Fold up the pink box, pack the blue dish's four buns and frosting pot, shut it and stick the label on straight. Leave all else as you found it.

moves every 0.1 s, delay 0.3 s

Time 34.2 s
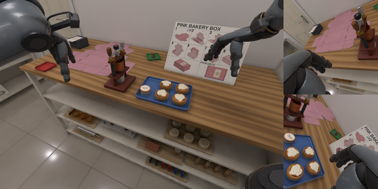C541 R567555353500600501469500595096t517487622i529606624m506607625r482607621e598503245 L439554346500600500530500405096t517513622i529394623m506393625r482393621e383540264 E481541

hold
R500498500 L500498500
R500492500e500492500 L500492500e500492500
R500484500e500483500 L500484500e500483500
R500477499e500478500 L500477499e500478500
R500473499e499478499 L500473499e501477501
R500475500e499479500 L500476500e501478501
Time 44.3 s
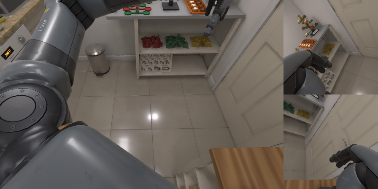C555 R638550253500600500555500583096t517487622i529606623m506607625r482607621e572498162 L552549349500600500445500417096t517513622i529394623m506393625r482393621e453536342 E533555

B500499422
B499499420
R499500499 B499499419
B500499417
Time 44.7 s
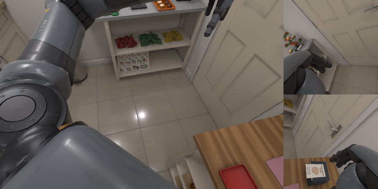C555 R638550253501600500555500583096t517487622i529606623m506607625r482607621e574498165 L552549349500600500445500417096t517513622i529394623m506393625r482393621e450536341 E533555

B500499416
B500499418
B499499421
B499498424
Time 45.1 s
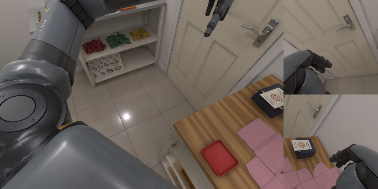C555 R638550253501600500555500583096t517487622i529606623m506607625r482607621e574498165 L552549349500600500445500417096t517513622i529394623m506393625r482393621e450536341 E533555

B499498428
B499498433
B499498439
B499498445
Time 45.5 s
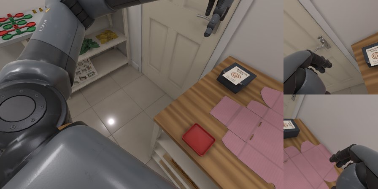C555 R638550253500600500555500583096t517487622i529606623m506607625r482607621e574498164 L552549349500600500445500417096t517513622i529394623m506393625r482393621e450536341 E533555

R500500501 B499498454
B499498462
R499499501 B499498470
L498500501 B499498478
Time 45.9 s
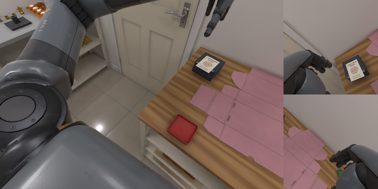C555 R638550253500600500555500583096t517487622i529606623m506607625r482607621e573498164 L552549349500600500445500417096t517513622i529394623m506393625r482393621e452536342 E533555

R499500501 B499498488
R499500502 L498500501
hold
hold
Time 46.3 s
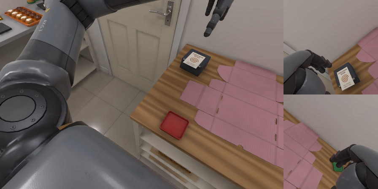C555 R638550253500600500555499583096t517487622i529606623m506607625r482607621e572498163 L552549349500600500445500417096t517513622i529394623m506393625r482393621e453536342 E533555

hold
R500500499
hold
hold
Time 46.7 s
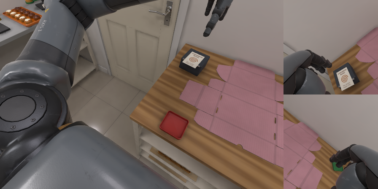C555 R638550254501600500555500583096t517487622i529606623m506607625r482607621e573498162 L552549349500600500445500417096t517513622i529394623m506393625r482393621e453536342 E533555

hold
B500500500 E495499
E475496
E443491
E409486
E382482
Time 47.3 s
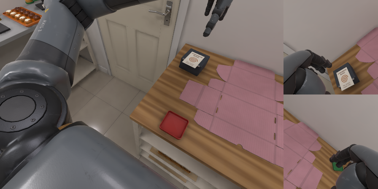C555 R638550254501600500555500584096t517487622i529606623m506607625r482607621e573498163 L551549350500600500445500417096t517513622i529394623m506393625r482393621e453536342 E532555

E370481
E374481
E394484
E428489
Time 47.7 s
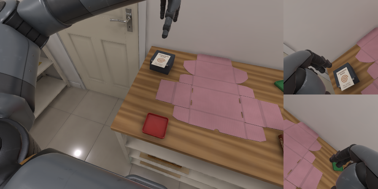C552 R624551297500600500526500597096t517487622i529606623m506607625r482607621e590499190 L512550360500600500474500403096t517513622i529394623m506393625r482393621e421537322 E514552

hold
hold
hold
hold
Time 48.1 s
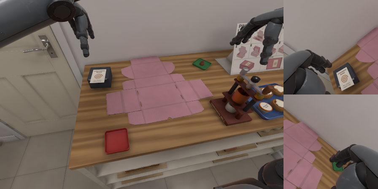C548 R583553345500600501482500598096t517487622i529606623m506607625r482607621e599500233 L454551354500600500518500402096t517513622i529394623m506393625r482393621e389538280 E488548

hold
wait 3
R498499503502499501500
R494497508505498503500
R491494514508497506500e506506504
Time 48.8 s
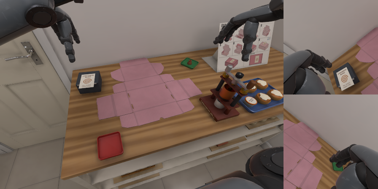C548 R572553352500600501473500596096t517487622i529606623m506607625r482607621e598501242 L444551349500600500527500404096t517513622i529394623m506393625r482393621e385538270 E483547

R488491518510496508500e508508506
R487489523513496509500e511511508
R485485528517496511500e513514510
R485482531519497512500e513516512
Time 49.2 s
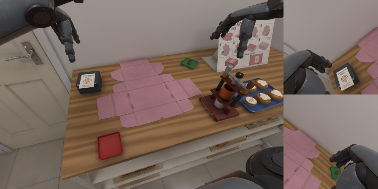C548 R569551356494599509470490595096t517487622i529606623m506607625r482607621e600502243 L444551349500600500527500404096t517513622i529394623m506393625r482393621e385538270 E483547

R487479534520500512500e514518515
R490478537521503512500e514519518
R494479539521506512500e513520520
R498482540519509511500e511520523
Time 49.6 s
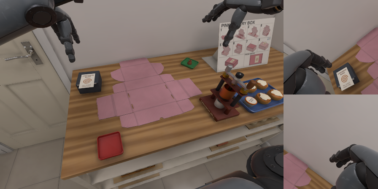C548 R563544370478592533469462587096t517487622i529606623m506607625r482607621e605508248 L444551349500600500527500404096t517513622i529394623m506393625r482393621e385538270 E483547

R502487540516513509500
R505496539513517507500e507522531
R506505537508519505500e505522532
R506515533502520501500e501518533
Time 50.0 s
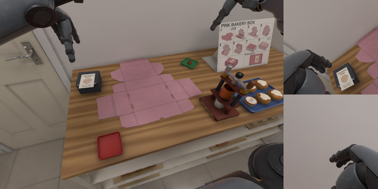C548 R561535385469576557483437576096t517487622i529606623m506607625r482607621e610516256 L444551349500600500527500404096t517513622i529394623m506393625r482393621e385538270 E483547

R505526527497521497500
R501535520492521493500
R497544513486520490500e490511536
R494552506479519491500e485507538
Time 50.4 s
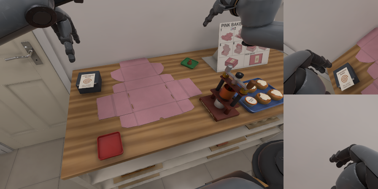C548 R565539403485568572509429570096t517487622i529606623m506607625r482607621e612524270 L444551349500600500527500404096t517513622i529394623m506393625r482393621e384538270 E483547

R491558503475518499500e481506539
R490563502474518510500e480506536
R488560500476518516500e479503532
R486553496478518516500e479502528
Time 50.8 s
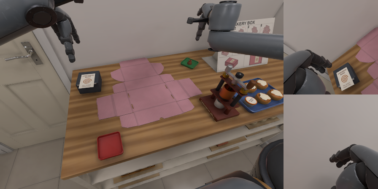C548 R564559407511584553524446580096t517487622i529606623m506607625r482607621e608529285 L444551349500600500527500404096t517513622i529394623m506393625r482393621e385538270 E483547

R485546492480516513500e479502525
R484540489481515510500e479500522
R484533488483514508500e480499519
R485527487486512506500e483501516
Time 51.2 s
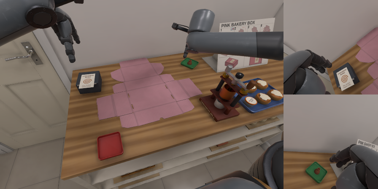C548 R559585405500598520554483582096t517487622i529606623m506607625r482607621e600531299 L444552349500600500527500404096t517513622i529394623m506393625r482393621e384538270 E483547

R488521488488510504500e486501512
R490516489490508503500e488501510
R492511492493505502500e491500507
R495506495496503501500e494498504
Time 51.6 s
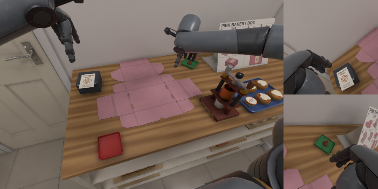C548 R552599399490599497570509571096t517487622i529606623m506607625r482607621e592531308 L444552349500600500527500404096t517513622i529394623m506393625r482393621e385538270 E483547

R497502497e497499502
R499501499499500500500
hold
hold
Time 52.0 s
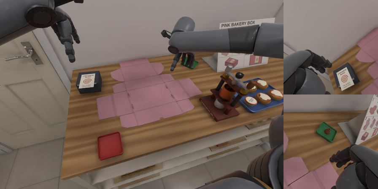C548 R548602396487599489574517565096t517487622i529606623m506607625r482607621e588531311 L444551349500600500527500404096t517513622i529394623m506393625r482393621e385538270 E483547

hold
Rm500499500
Rm500485500r501492501
Rm500453486r503463497
Ri500499500m500445466r505438472
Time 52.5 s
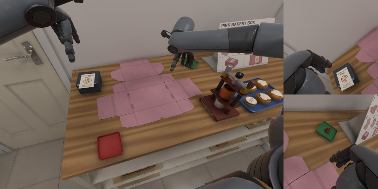C548 R548603396487598488574517565096t517487622i529606623m506607625r482607621e588531311 L444551349500600500527500404096t517513622i529394623m506393625r482393621e385538270 E483547

Rm500458455r504447451
Rm500482465r501473456
Rr500494476
hold
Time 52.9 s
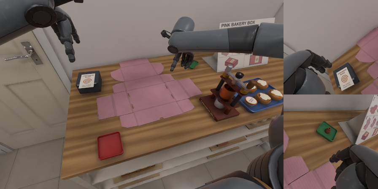C548 R548603396487598489574517565076t517487622i529605624m506554601r487553606e588531311 L444551349500600500527500404096t517513622i529394623m506393625r482393621e385538270 E483547

Rr500500495
R500502501t500505502i499490502r500501496 L502506504502504500500t500495501i499505501m500506500r501506500
R500507503t500511502i498484500 L504518512505510499500t500489502i499511501m500511500r501511500
R499510505i499485498 L505527518507515498500t500489501i499511501m500512500r501512500
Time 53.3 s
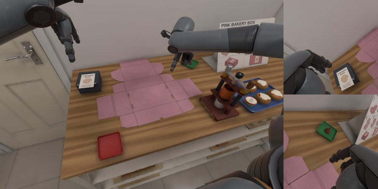C548 R548603396487598489574517565071t517487622i529605624m506544575r487539571e588531311 L444551349500600500527500404096t517513622i529394623m506393625r482393621e385538270 E483547

R499511506t500511500i499489492 L506530520508516498500t500488500i499512500m500512500r501512500
R499511506t500510495i499489485 L506529519508516498500t500489500i499512500m500512500r501512500
R500512506t500510491i499490488 L507529518508517498500t500488500i499511500m500512500r501512500
R499512505t500512485i500497493 L507529518508517497500t500486500i499511500m500512500r501512500
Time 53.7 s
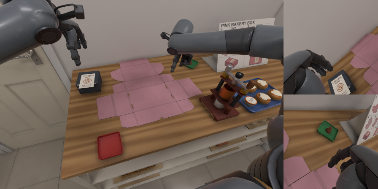C548 R548606398487598488574517565052t517497624i527588623m506544575r487540567e587532312 L446559355502600507511507401080t517502624i528406625m506405625r483405621e383543269 E483547

R499511505t500509491i500501500 L506529518508516497500t500488500i499511500m500512500r501512500
R499511506t500504501i500495498m500500498r500500498 L506529518508516498500t500498500i500501500m500501500r500505500
R499511506t500498501i500498499m500500499r500500499 L506529518508517498500t500489499i500506499m500503499r500504500e500518496
R499511506t500500499i500499500 L506529517508517497500t500498500i500503500m500503500e501514498
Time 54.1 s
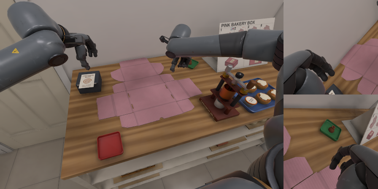C548 R548611400487598488574517565031t517513612i527578610m506544575r487540567e585535314 L449572363509598517486518403049t517486624i527420625m506420625r484420621e381553266 E483547

R500511506t501508495i500495499m500500498r500500499 L505529517508516497500t500497500
R499511505t500502495i500501500m500500501r500500501 L505530517508516498500t500493499i500505500m500503500
R500511506t500499500i500499500 L505530517508516498500t499500500i500501500m500501500
R499511506t499498498i500503500 L505532517508517497500t500502500i500499500
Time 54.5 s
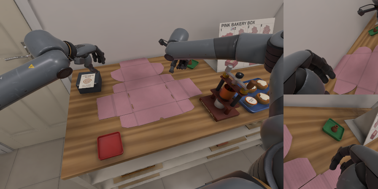C548 R548616403487598488574517565029t517514612i527576609m506544574r487540566e582537316 L452585371517595525464529412037t517479623i526426625m506425624r485426621e382560265 E483547

R499511506t500500499i500501500 L504535519508517497500i500498500
R500511506 L504539519507514498500
R499512505 L502543518506511499500
R499511505 L500548516504508500500
